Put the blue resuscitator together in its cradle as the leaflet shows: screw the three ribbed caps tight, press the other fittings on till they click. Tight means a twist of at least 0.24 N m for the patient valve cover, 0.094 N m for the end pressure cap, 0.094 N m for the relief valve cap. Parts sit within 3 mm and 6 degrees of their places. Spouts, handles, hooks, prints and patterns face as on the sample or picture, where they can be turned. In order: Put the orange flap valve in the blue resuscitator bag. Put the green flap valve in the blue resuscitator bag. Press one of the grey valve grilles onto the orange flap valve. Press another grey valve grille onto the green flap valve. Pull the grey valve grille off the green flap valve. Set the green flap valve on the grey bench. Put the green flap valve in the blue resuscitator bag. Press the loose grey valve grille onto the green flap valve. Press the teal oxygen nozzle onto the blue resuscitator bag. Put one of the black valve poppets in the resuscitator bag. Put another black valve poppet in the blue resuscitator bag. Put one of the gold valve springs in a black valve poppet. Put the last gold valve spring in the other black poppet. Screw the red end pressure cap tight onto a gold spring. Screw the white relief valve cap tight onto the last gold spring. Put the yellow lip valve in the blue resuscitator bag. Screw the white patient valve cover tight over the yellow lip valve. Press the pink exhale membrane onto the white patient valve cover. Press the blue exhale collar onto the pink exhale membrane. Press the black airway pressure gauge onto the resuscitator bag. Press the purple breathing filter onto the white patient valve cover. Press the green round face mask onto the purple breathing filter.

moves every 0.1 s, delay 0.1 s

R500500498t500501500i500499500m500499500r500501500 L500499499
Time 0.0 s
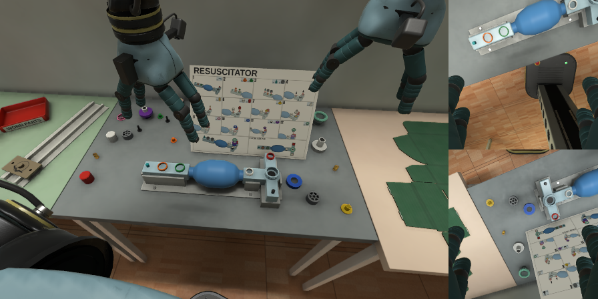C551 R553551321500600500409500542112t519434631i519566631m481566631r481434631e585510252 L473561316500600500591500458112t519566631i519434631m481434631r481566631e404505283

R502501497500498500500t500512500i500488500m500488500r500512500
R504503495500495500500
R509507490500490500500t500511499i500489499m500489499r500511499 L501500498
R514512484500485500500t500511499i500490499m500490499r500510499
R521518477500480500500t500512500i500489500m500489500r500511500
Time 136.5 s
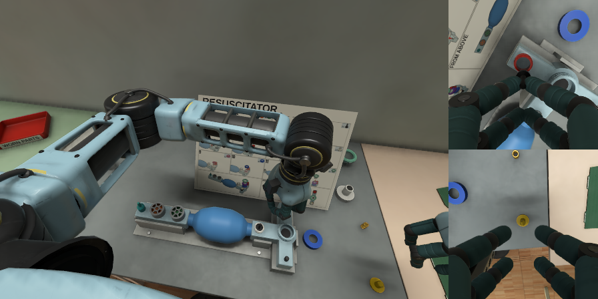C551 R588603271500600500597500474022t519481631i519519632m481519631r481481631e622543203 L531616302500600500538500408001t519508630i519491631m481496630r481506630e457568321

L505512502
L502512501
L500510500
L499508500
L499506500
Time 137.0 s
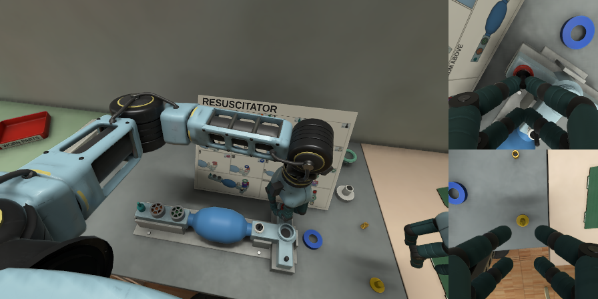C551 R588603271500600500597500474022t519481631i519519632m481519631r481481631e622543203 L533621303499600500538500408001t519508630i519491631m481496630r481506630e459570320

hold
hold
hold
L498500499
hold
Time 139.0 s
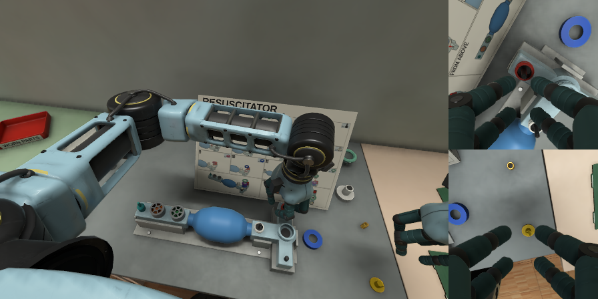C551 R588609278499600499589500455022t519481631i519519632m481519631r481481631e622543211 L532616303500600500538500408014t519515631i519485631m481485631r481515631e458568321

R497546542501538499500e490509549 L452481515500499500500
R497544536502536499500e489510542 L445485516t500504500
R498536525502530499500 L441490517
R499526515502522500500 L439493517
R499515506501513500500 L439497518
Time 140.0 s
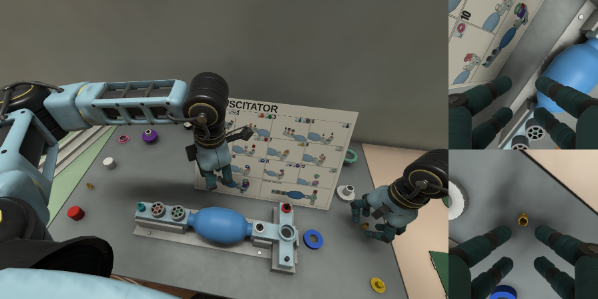C551 R588631297500600500545500411022t519481631i519519632m481519631r481481631e618548232 L490609316501600501539500408022t519519631i519481631m481481631r481519631e414561315

L491509502
L497504500
hold
hold
hold
hold
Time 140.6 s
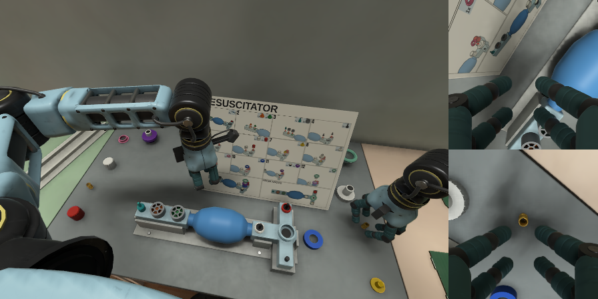C551 R588631297500600500545500411022t519481631i519519632m481519631r481481631e618548232 L485612318500600500539500408022t519519631i519481631m481481631r481519631e409561312

hold
L501500499
hold
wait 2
R500504499 L500499499
R500509499
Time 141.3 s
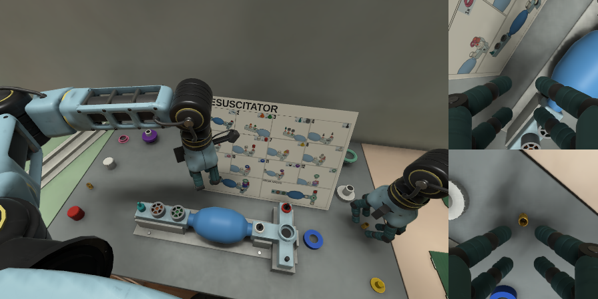C551 R588631297500600500545500411022t519481631i519519632m481519631r481481631e618548232 L485612318500600500539500408022t519519631i519481631m481481631r481519631e409561312

R500517499
R500521499
R500520499
R500515499t500506500i500494500m500495500r500505500
R500508499501499500500
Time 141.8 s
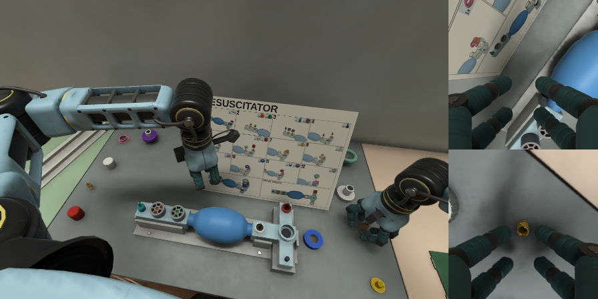C551 R588639297500600500545499411022t519481631i519519632m481519631r481481631e617551234 L485612318500600500539500408022t519519631i519481631m481481631r481519631e409561312

Rt500506500i500494500m500495500
Rt500506500i500494500m500495500r500505500
Rt500506500i500494500m500495500r500505500
Rt500500499i500499499m500495500r500505500
Rm500495500r500505500
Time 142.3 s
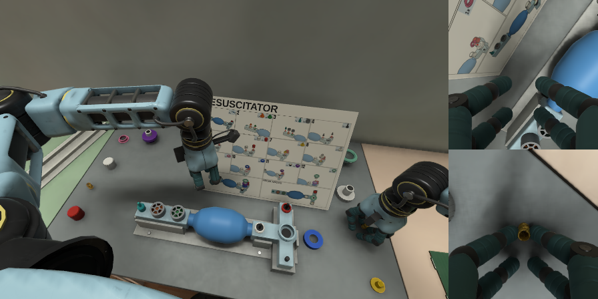C551 R588640297500600500546500411009t519489632i519513633m481511631r481489631e617552234 L485612318500600500539500408022t519519631i519481631m481481631r481519631e409561312

Rm500495500r500505500
Rm500495500r500505500
Rt500503499i500494498m500497498r500503498
Rt500506498i500490496m500492496r500507496
Rt500509496i500486494m500488493r500511493
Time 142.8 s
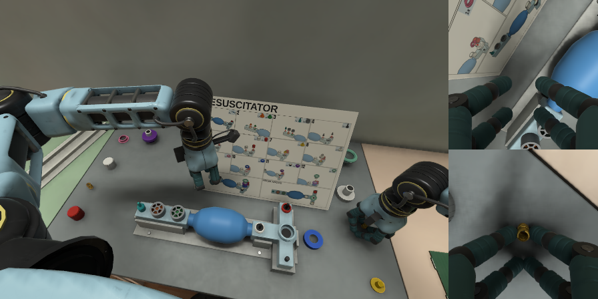C551 R588640297500600500546500411009t519488631i519512631m481507631r481493631e617552234 L485612318500600500539500408022t519519631i519481631m481481631r481519631e409561312

R500498499r500511495
R499493499t500508497i500487495r500510495
R498485499
R489476500500501500500
R478470501
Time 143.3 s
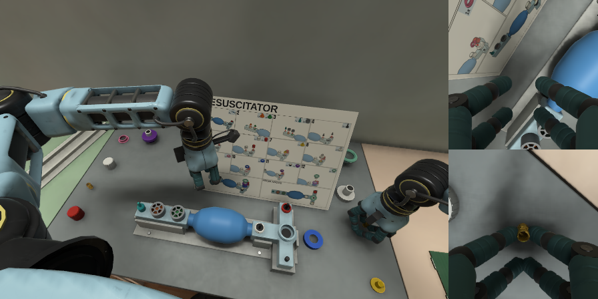C551 R588637297500600500546500411007t519489630i519512631m481505630r481494630e617551233 L485612318500600500539500408022t519519631i519481631m481481631r481519631e409561312

R463466503500503500500
R453466505500504500500
R445468506499504500500
R442471506499504500500e480485533
R440473506500504500500
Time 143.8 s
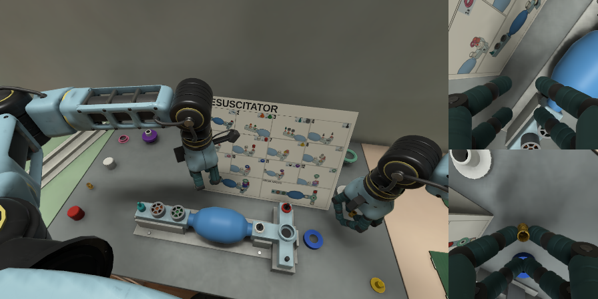C551 R571624299501600500542500409007t519489630i519512631m481505630r481494630e615546239 L485612318500600500539500408022t519519631i519481631m481481631r481519631e409561312

R440474505500505501500
R439477505500505501500
R440479506500505501500
R443485505500504501500
R449490505500504500500
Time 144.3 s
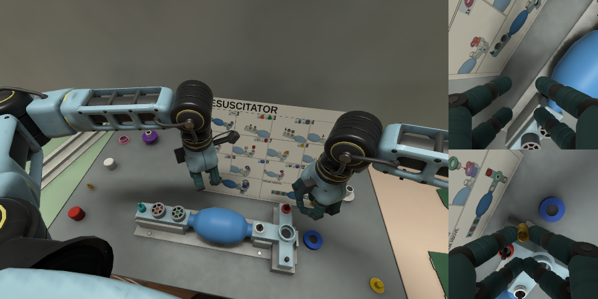C551 R545614302501600500535500406007t519489630i519512631m481505630r481494630e604541253 L485613318500600500539500408022t519519631i519481631m481481631r481519631e409562312

R463499503500503501500
R477504501500503501500
R490506499
hold
R500501499501500500500
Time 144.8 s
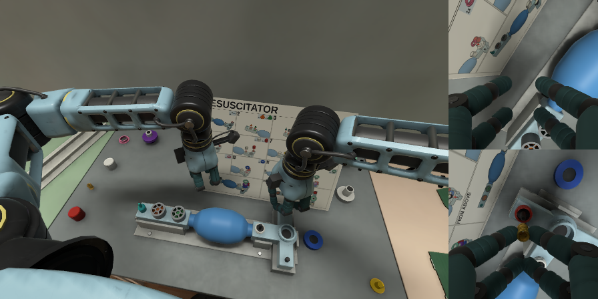C551 R532614303500600499531499405007t519489630i519512631m481505630r481494630e594542261 L485613318500600500539500408022t519519631i519481631m481481631r481519631e410562312

hold
hold
R503505499
R506509499
R506513499
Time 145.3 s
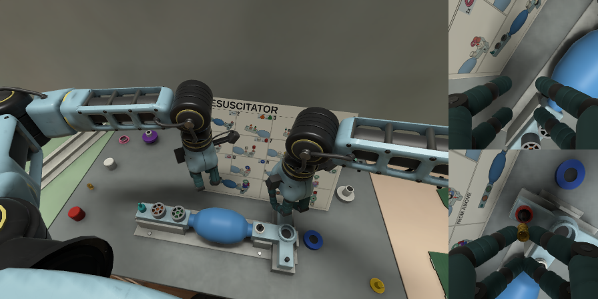C551 R533615303500600500532500405007t519489630i519512631m481505630r481494630e594542262 L485613318500600500539500408022t519519631i519481631m481481631r481519631e409562312

R504514499
R501514499
R500513499
R500512499
R500511499e497502502
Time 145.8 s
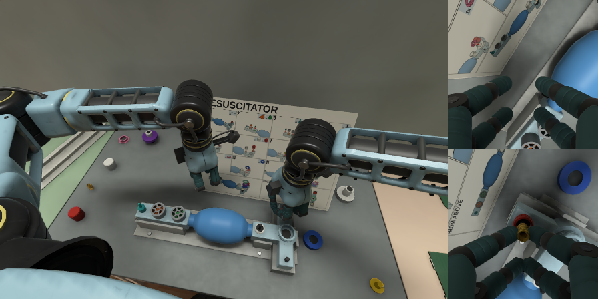C551 R534621303500600500531500405007t519489630i519512631m481505630r481494630e595545262 L485613318500600500539500408022t519519631i519481631m481481631r481519631e409562312

hold
R500503498
hold
hold
R501500499
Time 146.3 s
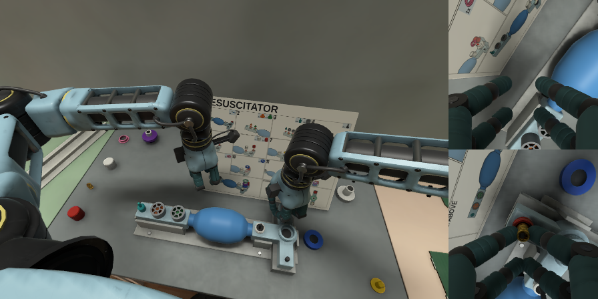C551 R534623303500600500531500405007t519489630i519512631m481505630r481494630e594544262 L485612318500600500539500408022t519519631i519481631m481481631r481519631e409561312

Rt500506498i500490496m500492496r500508496
Rt500502499i500497499m500497499r500503499
R500499499500499500500t500499500i500501500m500501500r500499500
Rt500497500i500503500m500503500r500497500
Rt500495500i500505500m500505500r500495500
Rt500494500i500506499m500509500r500491500
Rt500497501i500503500r500492501
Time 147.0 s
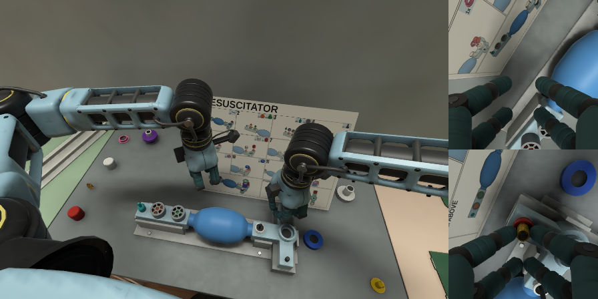C551 R534623303500600500532500405014t519485630i519515631m481509630r481491630e594544262 L485612318500600500539500408022t519519631i519481631m481481631r481519631e409561312

Rm500506501r500494501
hold
Rm500502500r500498500
R501499498
Rm500501500
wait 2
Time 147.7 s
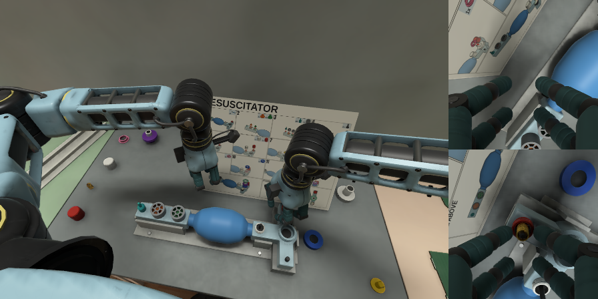C551 R534623303500600500532500405020t519482631i519518631m481517631r481482631e594544262 L485612318500600500539500408022t519519631i519481631m481481631r481519631e409561312

R501494499 L494500499500498500500
R501486499 L485502500500495500500
R503477497 L469504501500490500500
R506471495 L455505502500486500500
R517471488 L444506502500484500500
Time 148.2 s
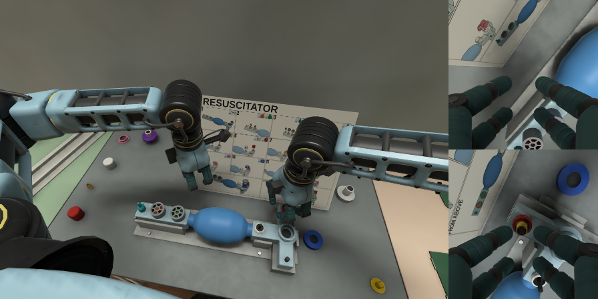C551 R534618302500600500532500405020t519482631i519518631m481518631r481482631e595543261 L479613318500600500545500411022t519519631i519481631m481481631r481519631e405560309

R530475481t500498500i500502500m500502500r500498500 L438508503500483500500
R543482473 L436508503500483501500
R551486469 L436509503500482501500
R554490467 L436508503500482501500
R555492466 L435509503500482501500
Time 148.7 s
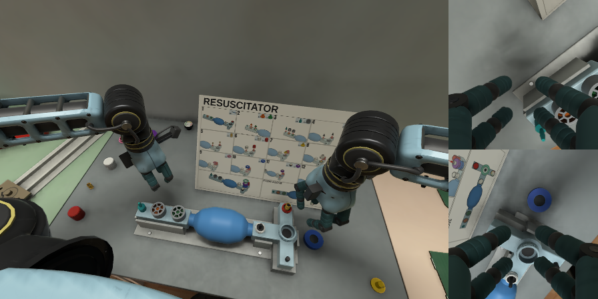C551 R549609294500600501532501405023t519480631i519520631m481519631r481481631e607538249 L453617320501600500566500425022t519519631i519481631m481481631r481519631e387551288

R555495466e531500442 L435509504500482501500
R555497466 L435510504500483501500e490482457
R555500466 L436511504500483501500e493486462
R554502466 L436512504501483501500
R551506468 L437513503500482501500
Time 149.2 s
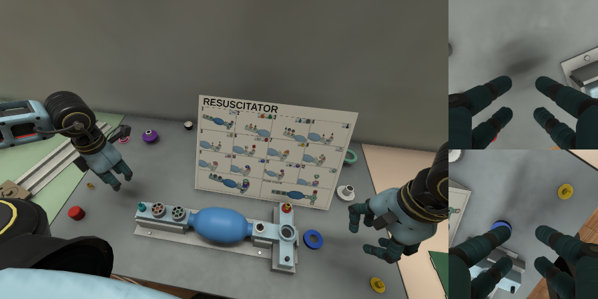C551 R572607280500600501532501405024t519480631i519520631m481520631r481480631e620539224 L425622322501600500583499445022t519519631i519481631m481481631r481519631e380541268

R545510472 L437514503500482501500
R533513479 L441516503500482501500
R520513487 L448518503501484501500e499501491
R509509494 L462517502501487501500e499504497
R503505497 L477515501500491501500e499503501
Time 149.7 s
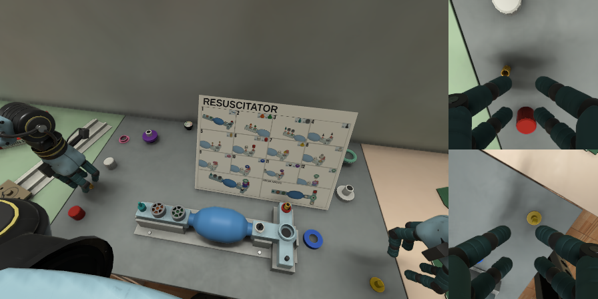C551 R587612271500600500532500405024t519480631i519520631m481520631r481480631e623545205 L400629324500600500595500468022t519519631i519481631m481481631r481519631e380538260

L490509500
L497504499500498500500
hold
hold
hold
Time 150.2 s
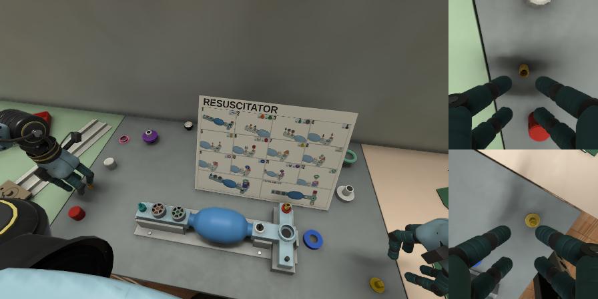C551 R588613271500600500532500405024t519480631i519520631m481520631r481480631e623546204 L396632324500600500596500474022t519519631i519481631m481481631r481519631e380539260

L501503499500494500500
L502507499500488500500
L503514499500484500500
L504520498500484501500
L503520498500488501500
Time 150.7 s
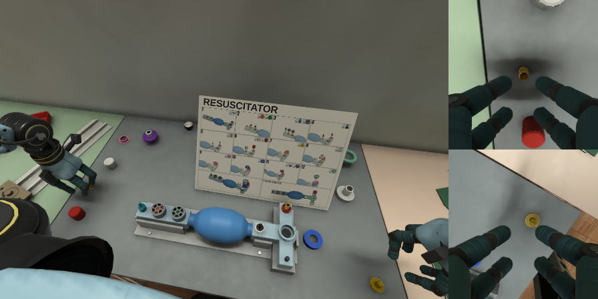C551 R588613271500600500532500405024t519480631i519520631m481520631r481480631e623546204 L397635324500600500599500486022t519519631i519481631m481481631r481519631e380540261

L501516498t500495500i500506500m500506500r500494500
L500509499
L500504499501499500500t500495500i500506500m500506500r500494500
Lt500495500i500506500m500506500r500494500
Lt500495500i500506500m500506500r500494500
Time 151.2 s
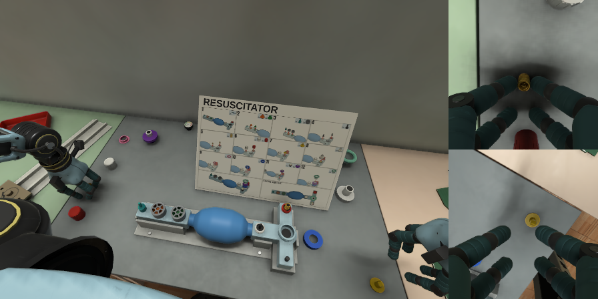C551 R588613271500600500532500405024t519480631i519520631m481520631r481480631e623546204 L397641324500600500600500495011t519514631i519487632m481487631r481513631e380541265

L500499499t500499500i500501500m500506500r500494500
Lt500501500i500501499m500506500r500494500
Lt500496499i500506498m500503499r500497499
Lt500492497i500511495m500507496r500493496
Lt500489496i500515494m500511494r500489494
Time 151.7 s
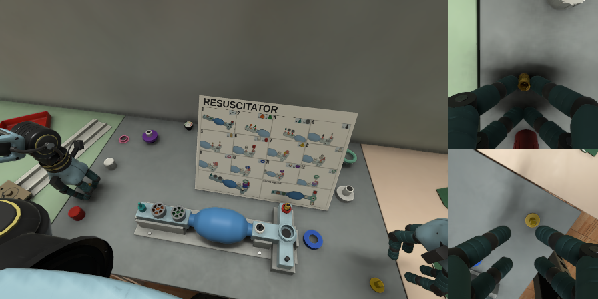C551 R588613271500600500532500405024t519480631i519520631m481520631r481480631e623546204 L397641324500600500600500495008t519513632i519488632m481493631r481507631e380541265

Li500516493m500511494r500489494
hold
L500498499
L501492499
L503486500
L515480503
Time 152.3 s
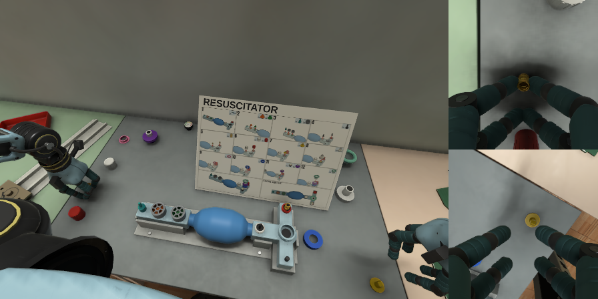C551 R588613271500600500532500405024t519480631i519520631m481520631r481480631e623546204 L397640324500600500600500495007t519512631i519489632m481494630r481506630e380541264

L530477506
L547477507e500506508
L557479507
L563481505
L565482502
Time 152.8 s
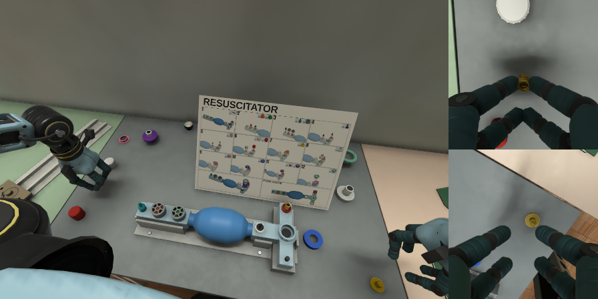C551 R588613271500600500532500405024t519480631i519520631m481520631r481480631e623546204 L411631327499600501600501495007t519512631i519489632m481494630r481506630e380541266

L566484498
L566485496500500499500
L566485493
L566485491
L566486488
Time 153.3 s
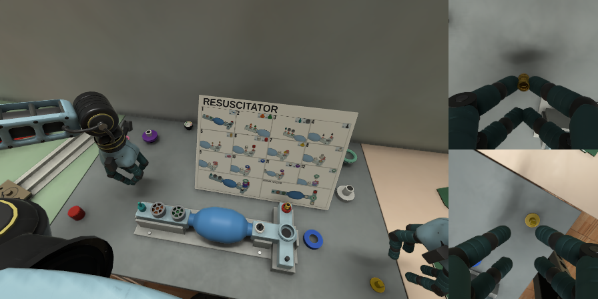C551 R588612271500600500532500405024t519480631i519520631m481520631r481480631e623546204 L439624327499600500600501495007t519512631i519489632m481494630r481506630e383547279

L565487485
L564488481
L563487479e535518546
L563488476e542518546
L562488474e549516545
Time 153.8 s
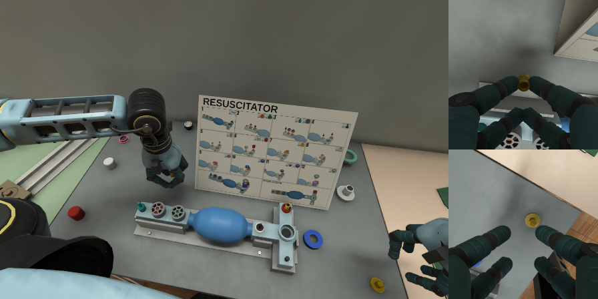C551 R588612271500600500532500405024t519480631i519520631m481520631r481480631e623546204 L466619320499600500600501495007t519512631i519489632m481494630r481506630e394557298

L561490471
L560490469
L558490466
L556491463
L555492460
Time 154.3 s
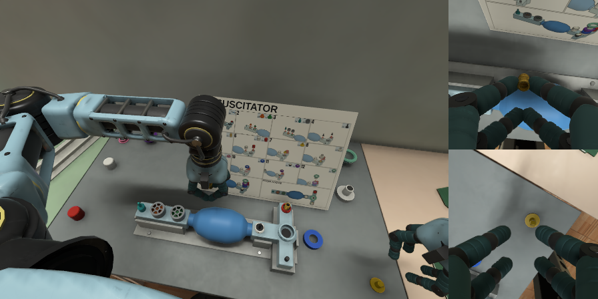C551 R588612271500600500532500405024t519480631i519520631m481520631r481480631e623546204 L492614308499600501600501495007t519512631i519489632m481494630r481506630e417563316

L553495458
L548497458
L542500460
L530504469
L519506478
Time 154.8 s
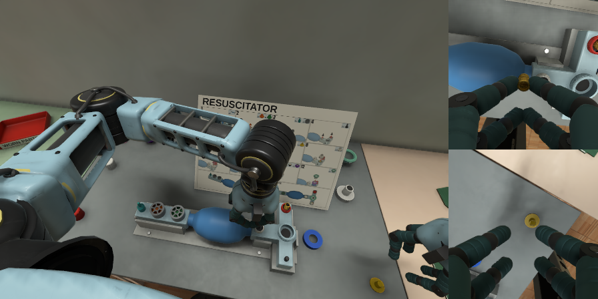C551 R587612271500600500532500405024t519480631i519520631m481520631r481480631e622546204 L514612292499600501600501495007t519512631i519489632m481494630r481506630e445568322

L508506489
hold
hold
hold
hold
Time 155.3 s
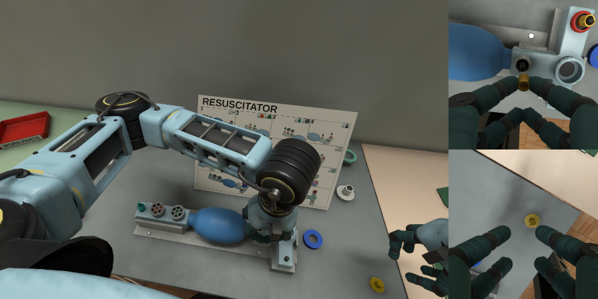C551 R587612271500600500532500405024t519480631i519520631m481520631r481480631e623546204 L519614286500600500600500495007t519512631i519489632m481494630r481506630e453569321

hold
hold
L498500500
hold
hold
L498499500
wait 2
L499504501
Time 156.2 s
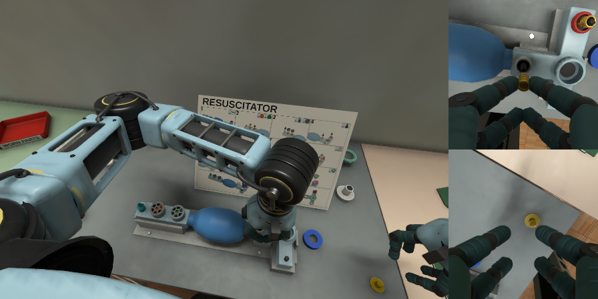C551 R587612271500600500532500405024t519480631i519520631m481520631r481480631e622546204 L519614287500600500600500495007t519512631i519489632m481494630r481506630e452569322

L498509503
L498513503
L498514502
L499514500
L499513499
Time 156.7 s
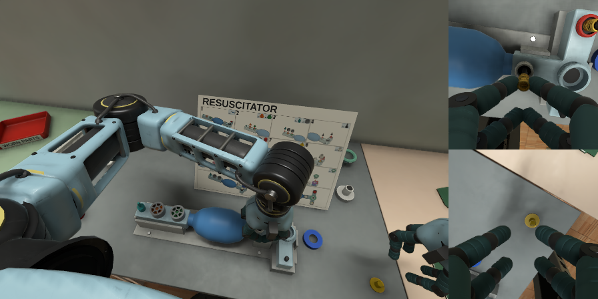C551 R587612271500600500532500405024t519480631i519520631m481520631r481480631e623546204 L519618287500600500600500495007t519512631i519489632m481494630r481506630e451571321

L499512499
L499511499
L499507500
hold
hold
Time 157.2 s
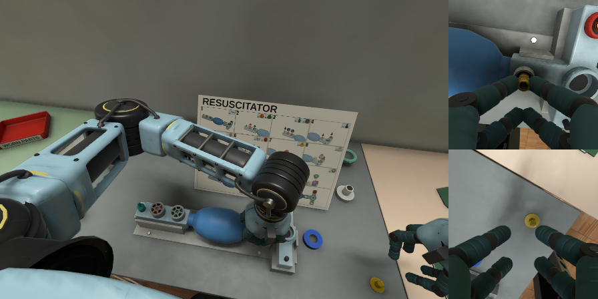C551 R587612271500600500532500405024t519480631i519520631m481520631r481480631e622546204 L519623287500600500600500495007t519512631i519489632m481494630r481506630e450573321

hold
Lt500493497i500511496m500508496r500492496
L499499499500499500500t500498499i500504499m500503499r500497499
Lt500501500i500499500m500499500r500501500
Lt500503500i500497500m500497500r500503500
Lt500505500i500495500m500495500r500505500
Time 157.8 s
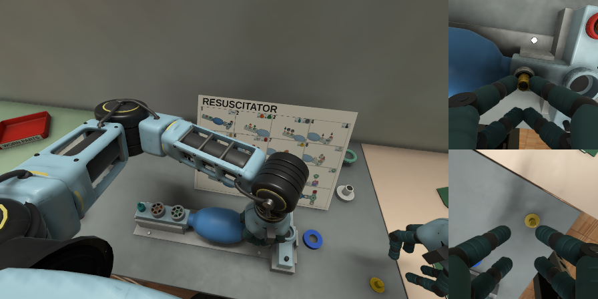C551 R587612271500600500532500405024t519480631i519520631m481520631r481480631e623546204 L519623287500600500600500496009t519513631i519488632m481493631r481507631e450573321

Lt500507500i500494499m500491500r500509500
Lt500503500i500496499m500491500r500508500
Lr500506500
L499498500
L499492500
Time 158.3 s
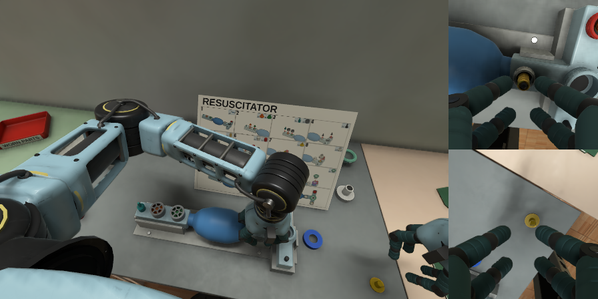C551 R587612271500600500532500405024t519480631i519520631m481520631r481480631e623546204 L519623287500600500600500496020t519518631i519482631m481484631r481516631e450573321

L498484501
L495478505500499500500
L490476511500497500500i500501500
L478481524500493500500
L466487536500488500500t500506500i500494500m500494501r500507501
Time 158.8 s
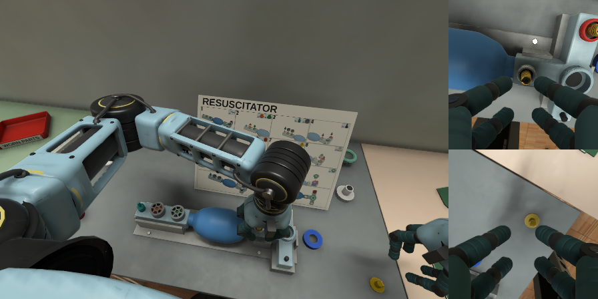C551 R587612271500600500532500405024t519480631i519520631m481520631r481480631e622546204 L517617289500600500600500497020t519518631i519482631m481482631r481517631e449570322

L455493544500485500500t500510500i500489500m500489501r500511501
L449498545500482500500t500509500r500510500
L445500542500482500500i500494500
L442502538500481501500
L440503534501481501500
